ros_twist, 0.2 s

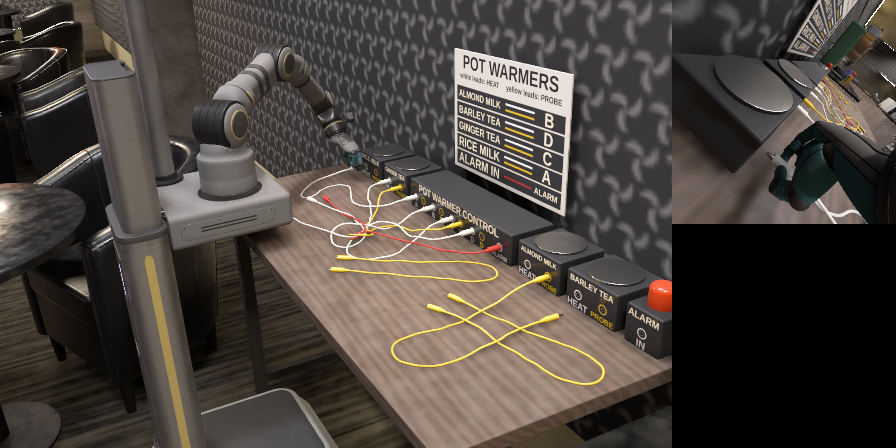R 489 236 846, 14 0 -99, 8 -100 1, 1, tips 13 29 90, 15 47 92, 5 37 53. Base. Camera -293 -1512 1513, 34 85 -40, 91 -40 -7

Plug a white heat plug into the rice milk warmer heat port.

twist: {linear: {x: 0.031, y: 0.000, z: -0.002}, angular: {x: 0.00, y: 0.00, z: 0.00}}
gripper: {position: 0.000}
thumb: {thumb_x: 0.000, thumb_y: 0.000, thumb_z: 0.000}
index: {index_x: 0.000, index_y: 0.000, index_z: 0.000}
middle: {middle_x: 0.000, middle_y: 0.000, middle_z: 0.000}
cmd_vel: {linear: {x: 0.000, y: 0.000}, angular: {z: 0.00}}
